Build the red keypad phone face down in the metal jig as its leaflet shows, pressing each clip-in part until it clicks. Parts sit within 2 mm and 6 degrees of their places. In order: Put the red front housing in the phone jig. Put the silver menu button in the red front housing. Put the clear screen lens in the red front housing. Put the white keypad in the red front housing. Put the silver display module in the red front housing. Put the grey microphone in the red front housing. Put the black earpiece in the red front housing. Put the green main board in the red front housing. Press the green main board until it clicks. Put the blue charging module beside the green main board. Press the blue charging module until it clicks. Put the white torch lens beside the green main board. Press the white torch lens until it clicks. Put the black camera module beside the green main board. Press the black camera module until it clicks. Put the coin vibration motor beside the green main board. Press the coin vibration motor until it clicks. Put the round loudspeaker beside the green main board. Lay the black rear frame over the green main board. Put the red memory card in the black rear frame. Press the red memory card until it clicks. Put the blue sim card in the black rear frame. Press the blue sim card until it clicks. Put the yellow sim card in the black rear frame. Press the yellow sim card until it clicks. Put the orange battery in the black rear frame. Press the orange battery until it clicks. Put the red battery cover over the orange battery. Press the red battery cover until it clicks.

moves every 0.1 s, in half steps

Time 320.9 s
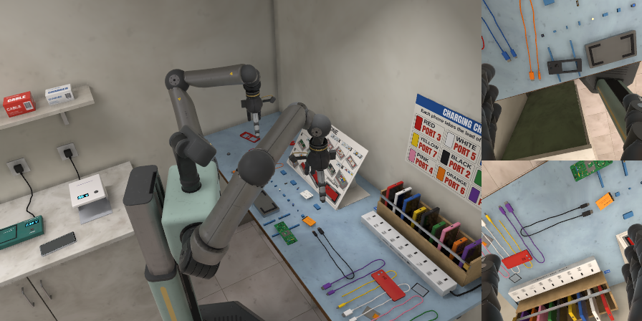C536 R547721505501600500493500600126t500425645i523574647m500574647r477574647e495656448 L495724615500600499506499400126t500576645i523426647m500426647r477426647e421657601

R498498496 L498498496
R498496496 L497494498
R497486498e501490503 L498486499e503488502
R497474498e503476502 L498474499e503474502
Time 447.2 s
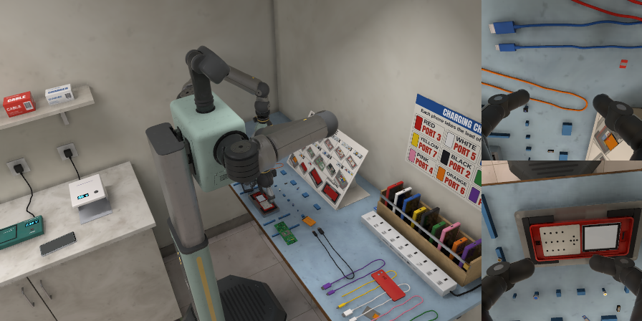C536 R500789570500600500457500591052t500465631i523597634m500534633r477601631e556682538 L505778657500600500590500543064t500541640i523399630m500460641r477397629e444673681

R499452497i500504497e501454498 L497450496e503456499
R499456497e501458498 L499456497e504458500
R499466497r500503497e500464500 L501466498e507460499
R499480497i500504496e500478500 L499480497e507474499
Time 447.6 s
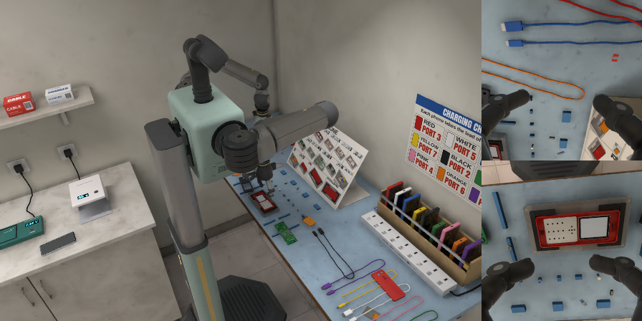C536 R500780570500600500458500591052t500465631i523599632m500534633r477601631e556673538 L505770657500600500590500543064t500541640i523399630m500460641r477397629e444663681

Re500492500 L499492497
Ri500504497
hold
hold
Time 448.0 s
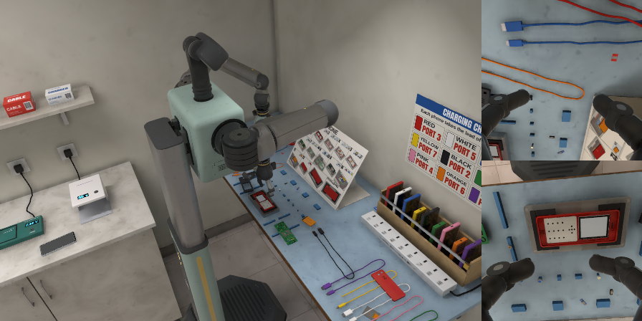C536 R500780570500600500458500591052t500465631i523602630m500534633r477601631e556672538 L505770657500600500590500543064t500541640i523399630m500460641r477397629e444662681

R501498494r500502498
R512500473500492500500t500503498m500497498
R528504447500482500500t500504499i500498501m500494498r500501499
R545508420502474501500t500501498i500499500m500499498r500502498
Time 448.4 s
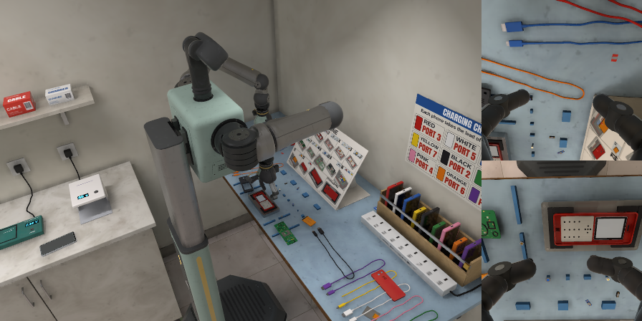C536 R505781562500600500449500586046t500467630i523602630m500531631r477600632e559671534 L504770657500600500590500543064t500541640i523399630m500460641r477397629e444662681

R556510400502470501500t500501500m500498499e552488403
R558508395502468501500t500506497i500499502m500490496r500500499e543484394 Le504502500
R559508393500464500500t500501499i500501500m500500499r500503497e542502366
R558510395500464500500m500502500r500503498e532512347
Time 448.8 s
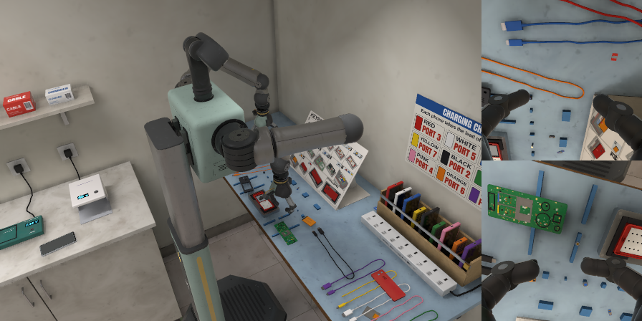C536 R518783539500600500429500570039t500469628i523602630m500526629r477598633e569670509 L505770657500600500590500543064t500541640i523399630m500460641r477397629e444662681

R559512393500466500500r500502498
R558510395500466500500r500504496
R559510393500464500500
R560512396502464501500e469482338
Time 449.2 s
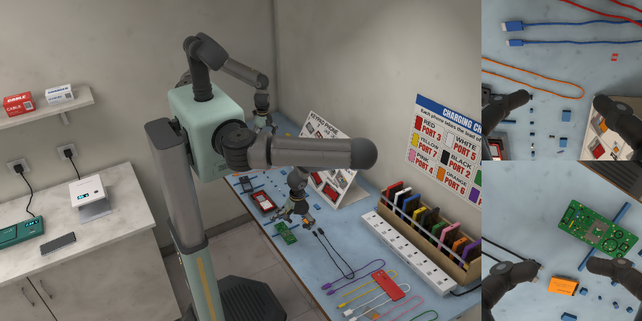C536 R530785518499600500415499552045t500468629i523602629m500530630r477601630e570669472 L505770657500600500590500543064t500541640i523399630m500460641r477397629e444662681

R559512398502466501500e452486345
R557510401501466498500e429508344
R555510405501466498500e411530348
R558512400501466498500e398532364
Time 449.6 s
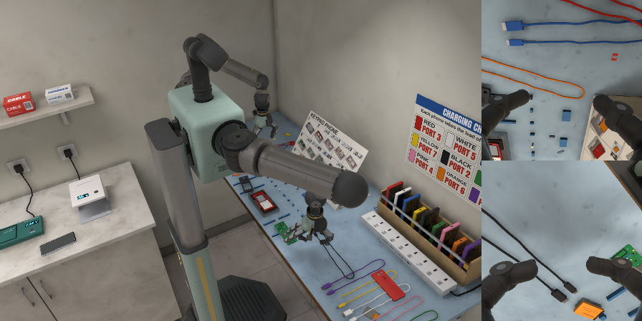C536 R545788494499600501403499525045t500468629i523602629m500530630r477602629e554671437 L505770657500600500590500543064t500541640i523399630m500460641r477397629e444663681

R561512394501466498500e397524391
R562512393498466499500e413516421
R562512393498464499500
R561514394501464498500
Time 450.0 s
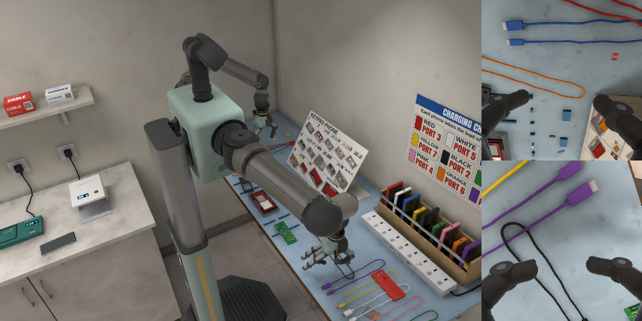C536 R558791470498600500400498499045t500468629i523602629m500530630r477602629e534674418 L505770657500600500590500543064t500541640i523399630m500460641r477397629e444662681

R561512399501464498500
R559512398499464497500
R557514397498466499500
R557516397498466499500
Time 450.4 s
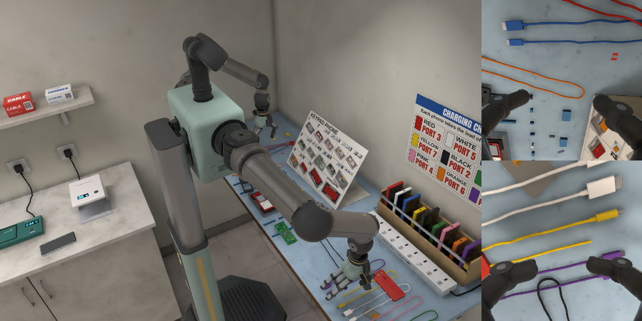C536 R572795446498600500404498473045t500468629i523602629m500530630r477602629e527673413 L505770657500600500590500543064t500541640i523399630m500460641r477397629e444662681

R560518401501466498500
R549518417501472498500
R536516437498478499500
R517510464498486499500
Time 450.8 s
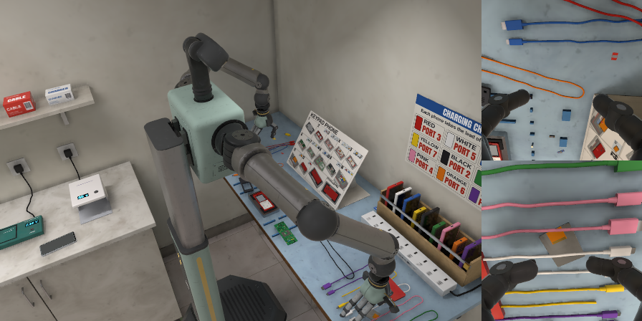C536 R581799431498600500410498456045t500468629i523602629m500531630r477602629e530674415 L505770657500600500590500543064t500541640i523399630m500460641r477397629e444662681

hold
R497498501
hold
R497498501
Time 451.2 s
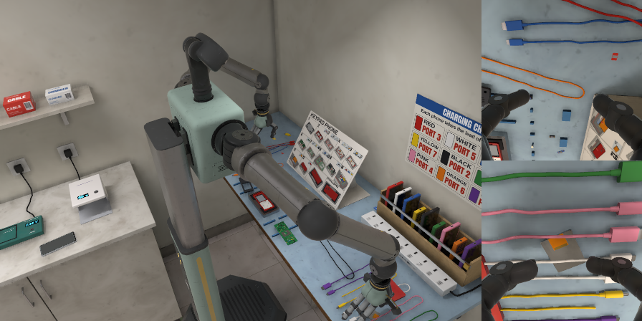C536 R582799429499600500411499454045t500468629i523602629m500530630r477602629e531675415 L505770657500600500590500543064t500541640i523399630m500460641r477397629e444662681

hold
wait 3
R496498503
R495498504
hold
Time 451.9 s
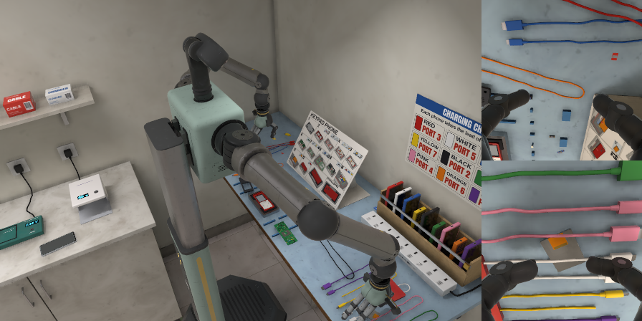C536 R582799430499600500411499454045t500468629i523602629m500530630r477602629e531675415 L505770657500600500590500543064t500541640i523399630m500460641r477397629e444662681

hold
R496514498500502500500
R494528494
R495520497
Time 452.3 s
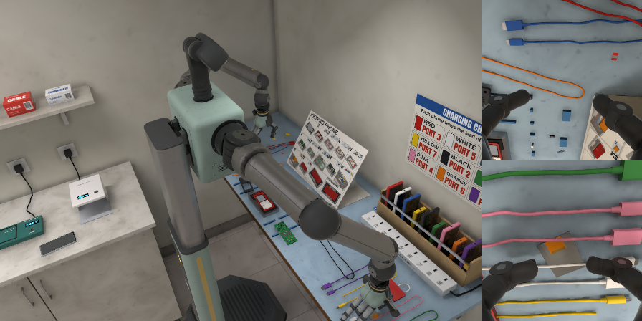C536 R581803429498600499411498454045t500468629i523602629m500531630r477602629e532676417 L505770657500600500590500543064t500541640i523399630m500460641r477397629e444662681

R497506501
R497504501
R497506501
R497508501
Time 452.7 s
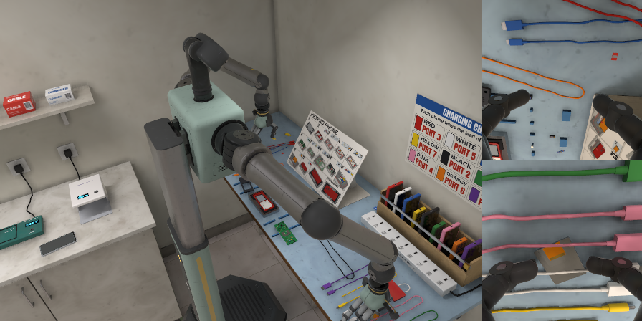C536 R581805429498600500411498454045t500468629i523602629m500531630r477602629e533676417 L505770657500600500590500543064t500541640i523399630m500460641r477397629e444662681

R500508500
R498504499
hold
hold
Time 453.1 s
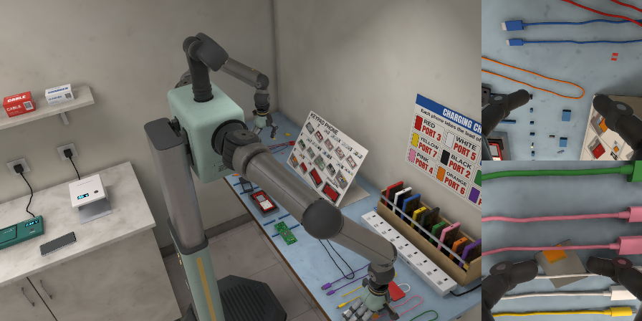C536 R582806429499600500411499454045t500468628i523602629m500531630r477602629e534677418 L505770657500600500590500543064t500541640i523399630m500460641r477397629e444662681

Rt500505501m500497501
Rt500506501m500495501
R497500501
Rt500504500m500495500
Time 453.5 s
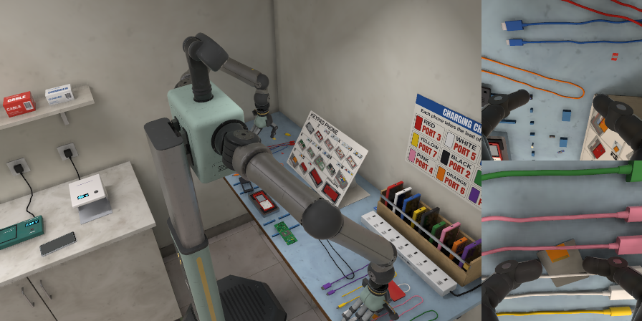C536 R581806429499600500411499454036t500473629i523602629m500527631r477602629e534677418 L505770657500600500590500543064t500541640i523399630m500460641r477397629e444662681

Rt500503500m500495500
Rm500495500
Rt500499500m500498500
Ri500497503m500497498r500497503
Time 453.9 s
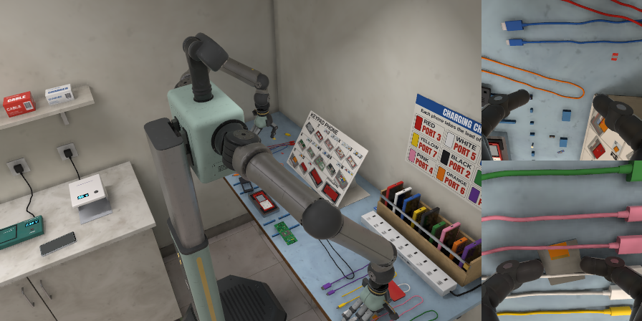C536 R581806429499600500411499454034t500474629i523602629m500525631r477602629e534677418 L505770657500600500590500543064t500541640i523399630m500460641r477397629e444662681

Rt500501499i500495504m500496498r500496504
Ri500495504r500494505
Ri500496503r500494505
Ri500494504
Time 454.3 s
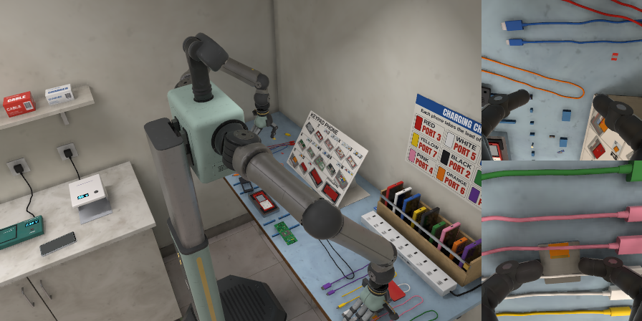C536 R581806429498600499411498454032t500473628i523598633m500523630r477598633e534677418 L505770657500600500590500543064t500541640i523399630m500460641r477397629e444662681

R498498499i500494505r500495504
Rt500502500i500494505m500497500r500496503
R500498500i500494504
Ri500498502
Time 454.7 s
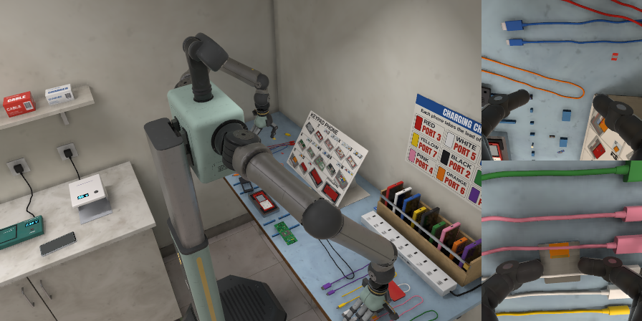C536 R581805429498600499411498454031t500474629i523595635m500523630r477596635e534677418 L505770657500600500590500543064t500541640i523399630m500460641r477397629e444662681

Rm500497499r500497502
R501498503t500503499i500496502
R499494502i500498501m500496499r500497502
R500490500
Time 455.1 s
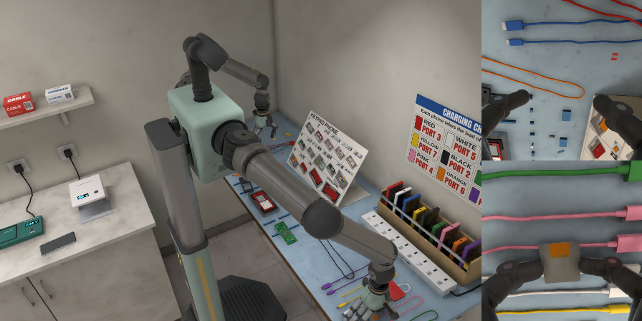C536 R581805429498600499411498454031t500474629i523595635m500523631r477594636e534676418 L505770657500600500590500543064t500541640i523399630m500460641r477397629e444662681

R500490500i500496503r500497502
hold
hold
hold
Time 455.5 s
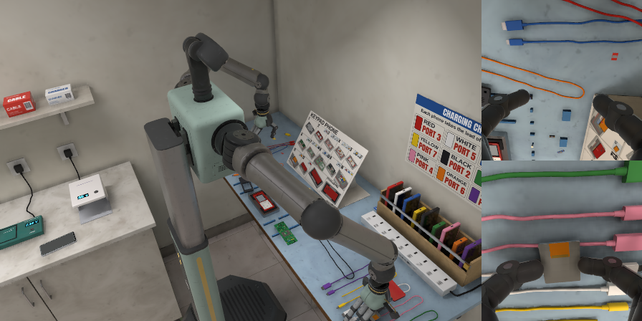C536 R582804429498600499411498454031t500474629i523593637m500523631r477592638e533676417 L505770657500600500590500543064t500541640i523399630m500460641r477397629e444662681

R495478504
R492458511
R476454537
R457460568
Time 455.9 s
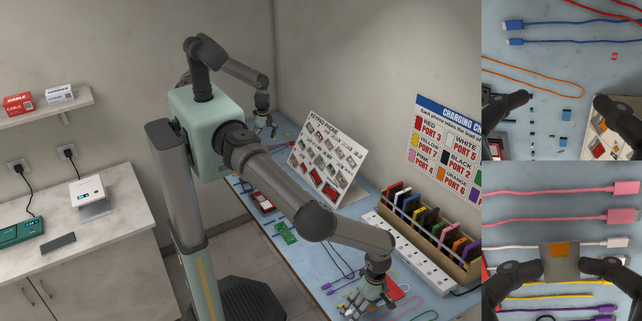C536 R578796435499600500411499454031t500474629i523591638m500523631r477591638e528674414 L505770657500600500590500543064t500541640i523399630m500460641r477397629e444662681

R446470589
R442478600500502500500
R439484601
R439488601
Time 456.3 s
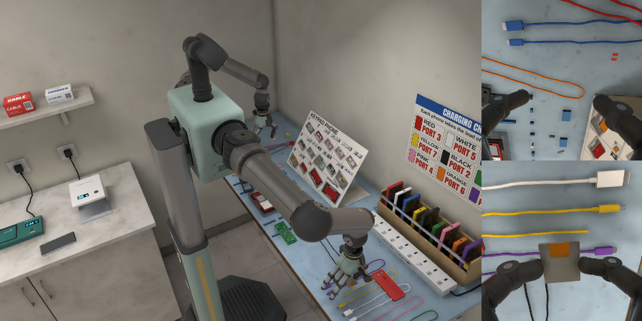C536 R566792457499600499411499455031t500474629i523591638m500523631r477591638e527673413 L505770657500600500590500543064t500541640i523399630m500460641r477397629e444662681

R438492603501500503500
R438494603
R437494600e559510543
R438496603
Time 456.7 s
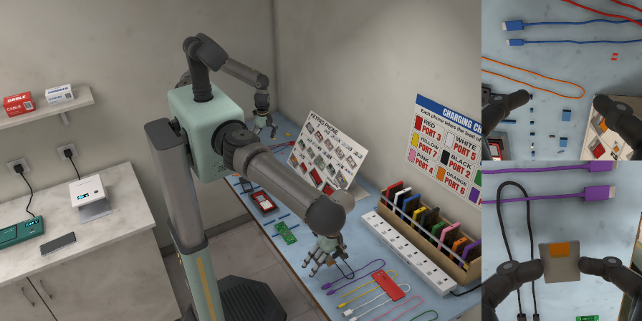C536 R553791479498600500411498455031t500474629i523591638m500523631r477591638e536675419 L505770657500600500590500543064t500541640i523399630m500460641r477397629e444662681

R441496602
R435498604499502502500
R438500603
R440500599e576528609
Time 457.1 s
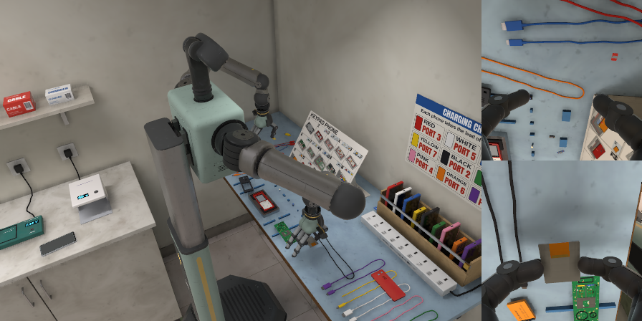C536 R539791503498600499410498456031t500474629i523591638m500523631r477591638e553681437 L505770657500600500590500543064t500541640i523399630m500460641r477397629e444662681

R438500598502500501500e566528622
R441502598
R437502600
R439502601499502502500
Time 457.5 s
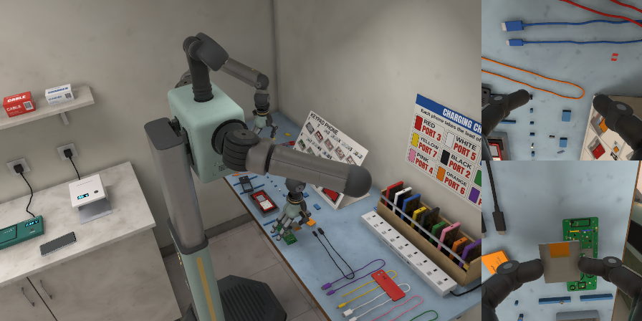C536 R526792525498600500410498456031t500474629i523591638m500523631r477591638e566688466 L505770657500600500590500543064t500541640i523399630m500460641r477397629e444662681

R439504601
R439504601
R439504601e492508655
R441506598e482494649
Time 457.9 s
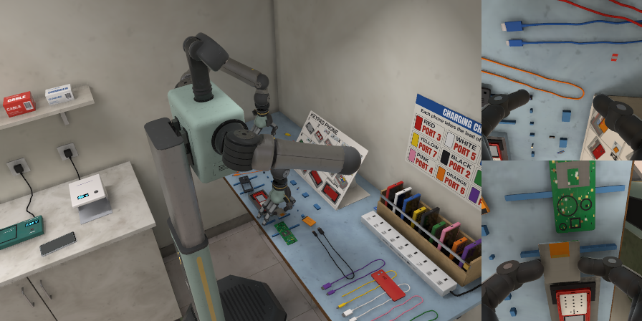C536 R513793548497600500410498457031t500474629i523591638m500523631r477591638e567694499 L505770657500600500590500543064t500541640i523399630m500460641r477397629e444662681

R440506599e467508630
R440506599e457502622
R442508596e451494617
R444512592e446502601
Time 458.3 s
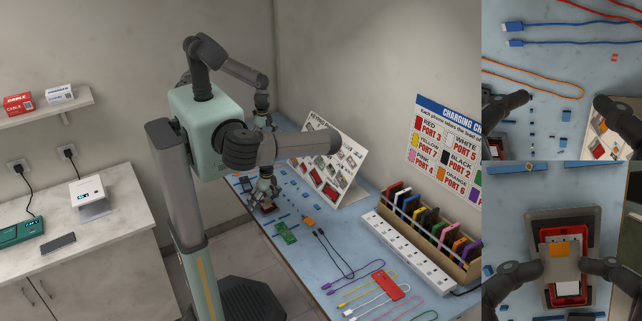C536 R500795570497600500410497457031t500474629i523591638m500523631r477591638e558694528 L504770657500600500590500543064t500541640i523399630m500460641r477397629e444662681

R452514577502502501500e452510572
R465512556e461514547
R482508529
hold
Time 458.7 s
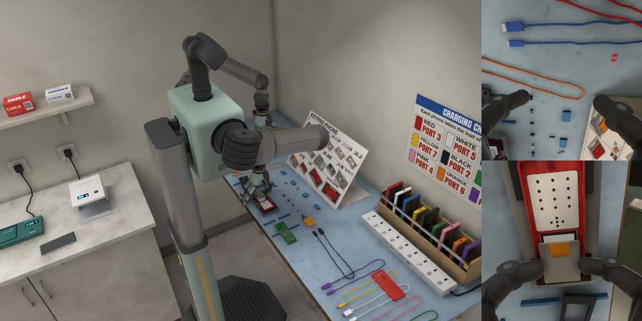C536 R494797581497600500409497458031t500474629i523591638m500523631r477591638e549697539 L504770657500600500590500543064t500541640i523399630m500460641r477397629e444662681

hold
hold
R499498497
hold
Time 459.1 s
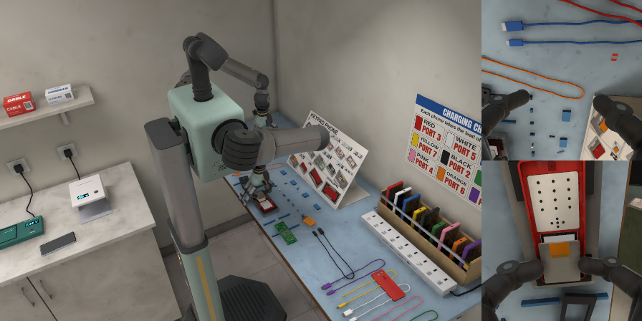C536 R494797581497600500409497458031t500474629i523591638m500523631r477591638e549697539 L505770657500600500590500543064t500541640i523399630m500460641r477397629e444662681

hold
hold
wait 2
R500500496
R501500494
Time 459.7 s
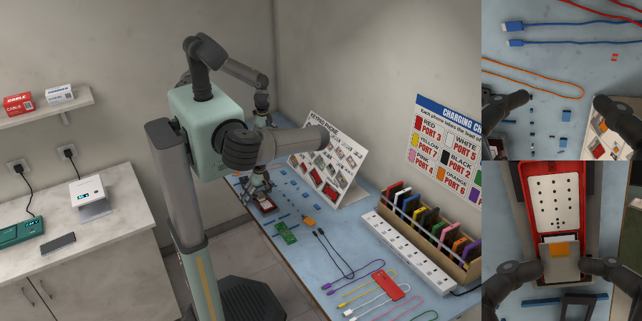C536 R494798581497600500409497458031t500474629i523591638m500523631r477591638e549697539 L505770657500600500590500543064t500541640i523399630m500460641r477397629e444662681

hold
hold
hold
R499504497
R500508496
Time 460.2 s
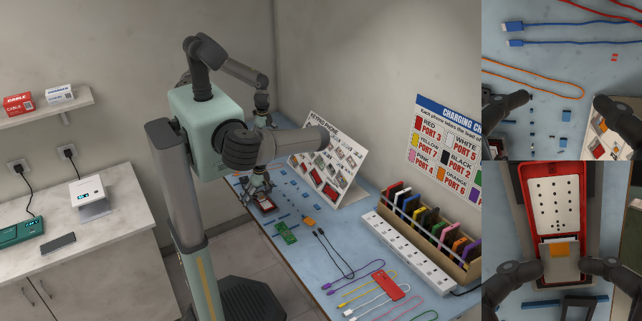C536 R494798580497600500409497458031t500474629i523591638m500523631r477591638e549697539 L505770657500600500590500543064t500541640i523399630m500460641r477397629e444662681

hold
R499502497
hold
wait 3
R499500497
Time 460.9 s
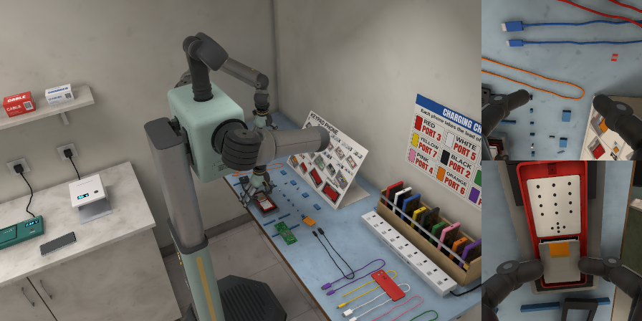C536 R494799580497600500409497458031t500474629i523591638m500523631r477591638e549698539 L505770657500600500590500543064t500541640i523399630m500460641r477397629e444662681

R497504496
hold
R499500497
hold
hold
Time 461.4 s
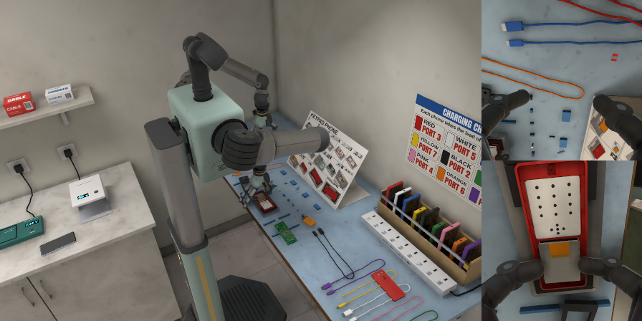C536 R494800580497600500409497458031t500474629i523591638m500523631r477591638e549698539 L505770657500600500590500543064t500541640i523399630m500460641r477397629e444662681

Rt500501500m500497498
Rm500499500
Rt500499500m500501500
hold
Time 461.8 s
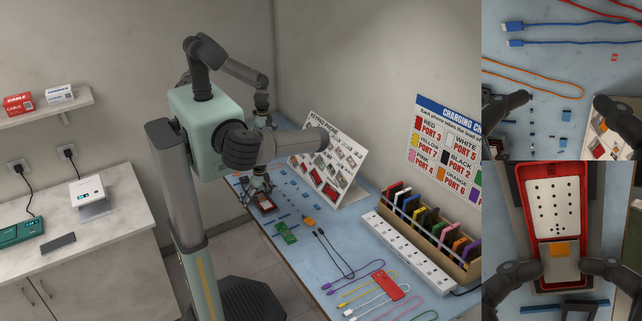C536 R494800580497600500409497458032t500474629i523591638m500523631r477591638e549698539 L505770657500600500590500543064t500541640i523399630m500460641r477397629e444662681

Rt500498500m500502500
Rt500498500m500502500
Rt500496500m500504500
Rt500496500i500501500m500504500r500501500
Rt500498500i500506496r500506496
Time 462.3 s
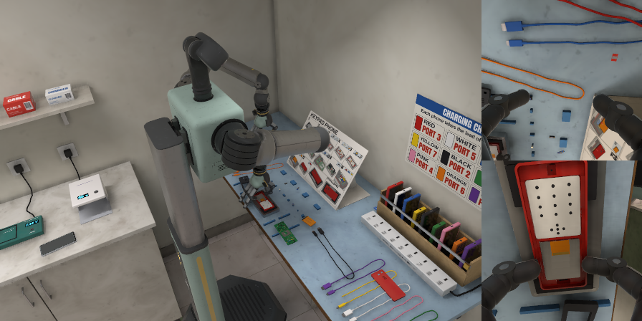C536 R494800580497600500409497458040t500470629i523592638m500527631r477593637e549698539 L505770657500600500590500543064t500541640i523399630m500460641r477397629e444662681

Ri500508494r500508494
hold
Ri500504496
R499496497i500504497r500504496
R499486497
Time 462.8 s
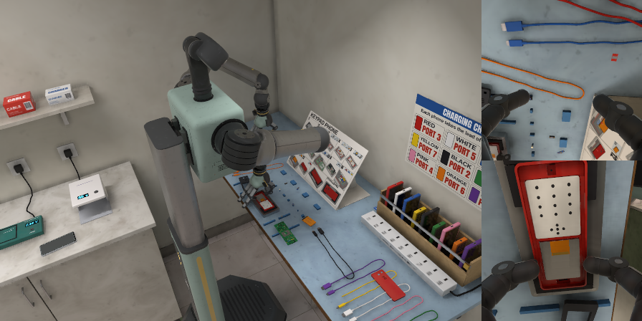C536 R494800580497600500409497458041t500470629i523597634m500528631r477598633e549698539 L505770657500600500590500543064t500541640i523399630m500460641r477397629e444662681

R499478497i500503498r500504496
R499484497i500504496r500504496
Ri500504496r500507494
hold
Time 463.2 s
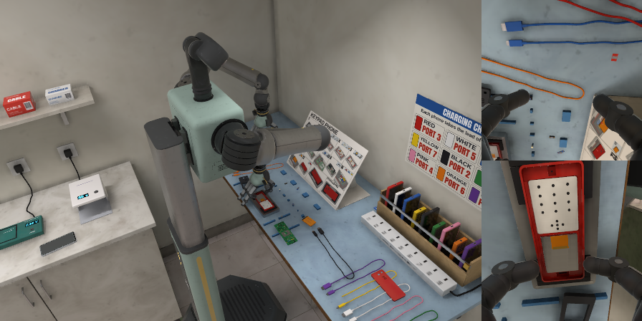C536 R494797580497600500409497458041t500470629i523600631m500528631r477598633e550696539 L505770657500600500590500543064t500541640i523399630m500460641r477397629e444662681

Rr500504496
hold
hold
R508498484500526500500t500504500m500496500
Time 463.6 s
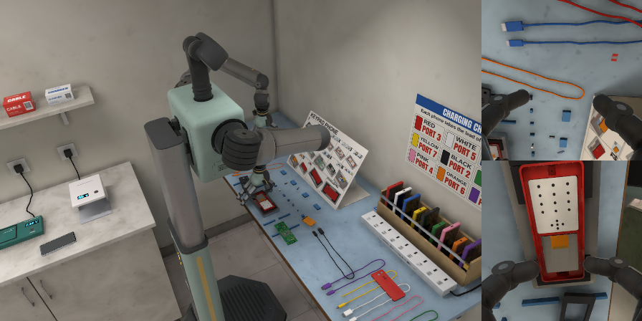C536 R494797580497600500409497458041t500470629i523602629m500528631r477602630e550696539 L505770657500600500590500543064t500541640i523399630m500460641r477397629e444662681

R518496471499556497500t500508500m500493500
R523496465499570497500t500511500m500490500e523490474
R524496463500572500500t500511500m500488500e524484472
R527496462498574499500t500509500m500489500e524498463
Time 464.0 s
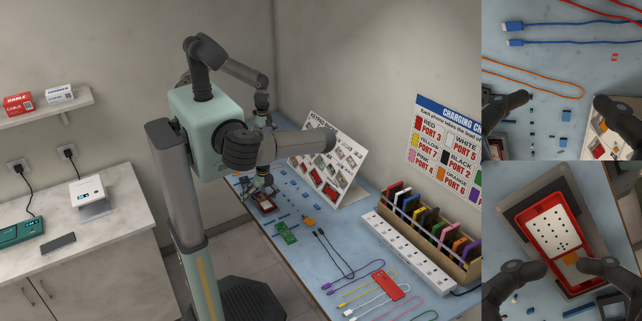C536 R499796574498600502400498505023t500479629i523603629m500519631r477602629e555696532 L505770657500600500590500543064t500541640i523399630m500460641r477397629e444662681

R524498463498574499500t500507500m500495500e520510459
R523498462498576499500t500497499m500497498e520492467
R524496463498576499500t500503496i500497503m500487493r500497502e521484470
R524498463498576499500t500499500i500500501m500498500r500501500e520496463
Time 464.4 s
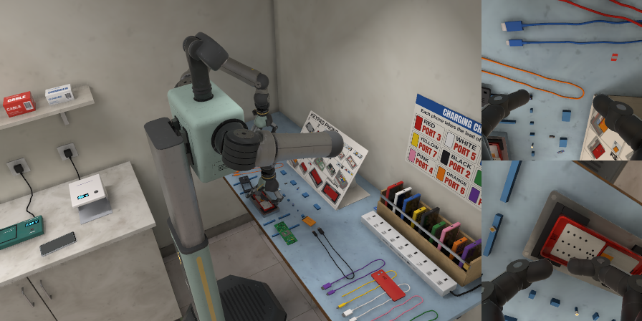C536 R505795566499600501419499559012t500482629i523602629m500511629r477602630e559695524 L505770657500600500590500543064t500541640i523399630m500460641r477397629e444662681

R524498463498574499500t500504500
R524498463498574499500t500501500m500501501r500501499
R525502461498576499500t500507497i500498502m500491495r500495504
R525502461500576500500t500502501i500502498m500502501r500500501e514490462
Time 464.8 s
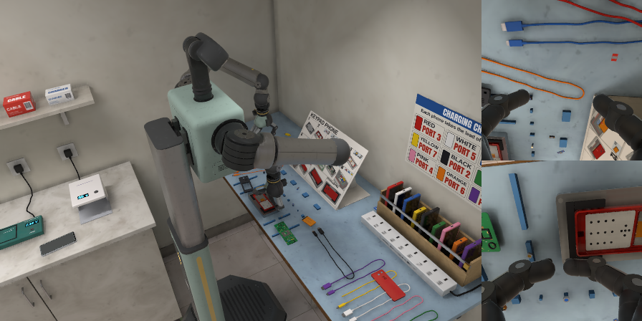C536 R511796558500600500465500594005t500485628i523601631m500508629r477601630e562697514 L505770657500600500590500543064t500541640i523399630m500460641r477397629e444662681

R523504465500572500500t500502501e517478468
R522510467498568499500i500502498r500503498
R519514469497560501500i500502498
R512508482500536500500
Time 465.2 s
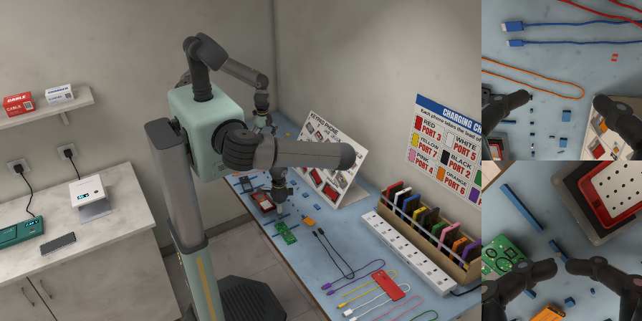C536 R515797552500600500510500599007t500487629i523601631m500511631r477603629e565696506 L505770657500600500590500543064t500541640i523399630m500460641r477397629e444662681

R504502493i500503497
hold
hold
hold
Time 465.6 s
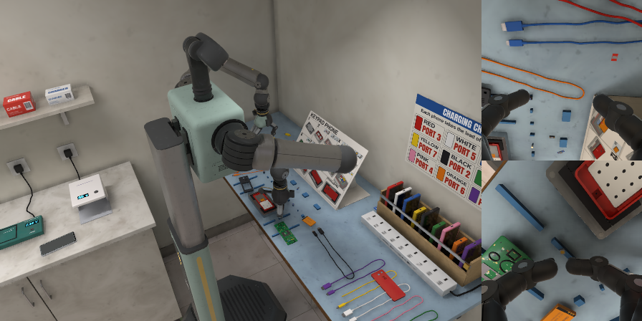C536 R516798550500600500520500598007t500487629i523601631m500512631r477603629e565697504 L505770657500600500590500543064t500541640i523399630m500460641r477397629e444662681

hold
R498512499500492500500
R498524499500486500500
R498524499
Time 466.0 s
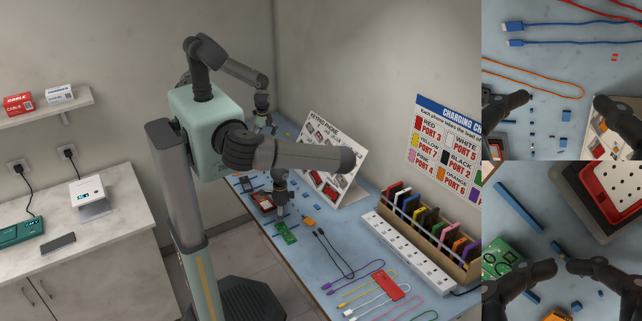C536 R516801551500600500515500599007t500487629i523601631m500512631r477603629e564698505 L505770657500600500590500543064t500541640i523399630m500460641r477397629e444662681

R498516499
R498508499
hold
R499500497
hold
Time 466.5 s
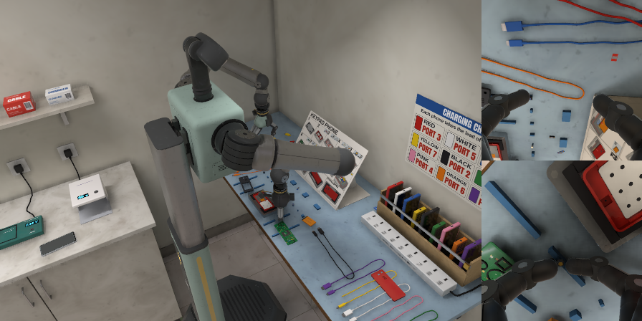C536 R516804551501600500514500599007t500487629i523601631m500512631r477603629e564700505 L505770657500600500590500543064t500541640i523399630m500460641r477397629e444662681

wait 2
Rt500503500i500502498m500496500
Rt500505500m500495500
Rm500495500
Rt500504500m500495500
